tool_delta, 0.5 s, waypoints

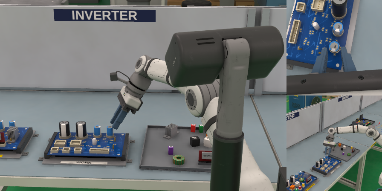R -99 702 1450, -51 85 -12, -22 0 98, 26. Camera 1578, 0 38 92, 100 0 0

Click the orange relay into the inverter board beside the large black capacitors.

R463493456481500532506
